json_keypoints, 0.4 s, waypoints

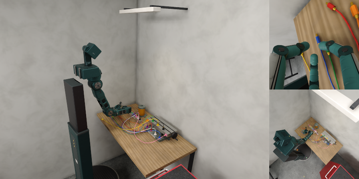R 382 201 926, -24 70 -68, 25 -63 -74, 24, tips 0 -20 152, 18 10 153, -18 10 152. Base. Camera -559 -1320 1940, 59 71 -37, 77 -64 2
{"arm": {"points": [410.2, 116.8, 1007.2, 376.0, 214.5, 942.5, 387.2, 186.7, 909.8], "thumb": [0.0, -20.4, 152.2], "index": [17.7, 10.2, 152.9], "middle": [-17.8, 10.3, 152.4]}, "base": [0.0, 0.0, 0.000]}

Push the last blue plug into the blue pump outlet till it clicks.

{"arm": {"points": [403.4, 126.6, 982.5, 367.6, 226.1, 921.8, 377.7, 199.4, 888.0], "thumb": [0.0, -20.2, 152.2], "index": [17.2, 10.4, 152.8], "middle": [-17.6, 10.3, 152.4]}}
